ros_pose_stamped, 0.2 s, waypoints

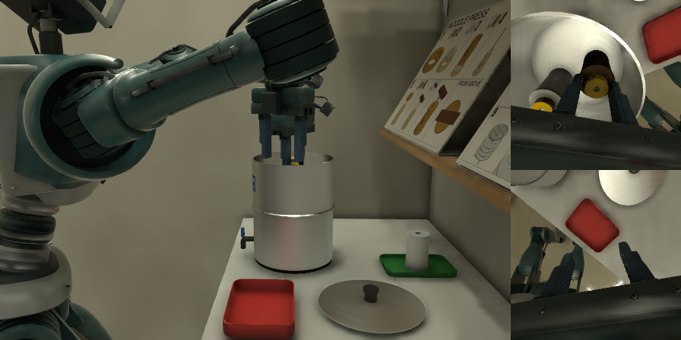R 377 -222 315, 0 0 -100, 35 -94 0, 63. L 518 -62 254, 0 0 -100, -96 -27 0, 37. Base. Camera -77 -875 448, 51 84 -20, 85 -52 -2
right_pose: {position: {x: 0.3774, y: -0.2216, z: 0.3153}, orientation: {x: -0.984, y: -0.177, z: 0.000, w: 0.002}}
right_gripper: {position: 0.0628}
left_pose: {position: {x: 0.5183, y: -0.0619, z: 0.2538}, orientation: {x: 0.796, y: -0.605, z: -0.002, w: 0.000}}
left_gripper: {position: 0.0368}
base: {forward: 0.0000, left: 0.0000, turn_left: 0.000}

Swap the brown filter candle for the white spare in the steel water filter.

right_pose: {position: {x: 0.3774, y: -0.2215, z: 0.3152}, orientation: {x: -0.984, y: -0.177, z: 0.000, w: 0.002}}
left_pose: {position: {x: 0.5183, y: -0.0619, z: 0.2538}, orientation: {x: 0.689, y: -0.725, z: -0.002, w: 0.000}}
base: {forward: 0.0002, left: 0.0002, turn_left: 0.000}
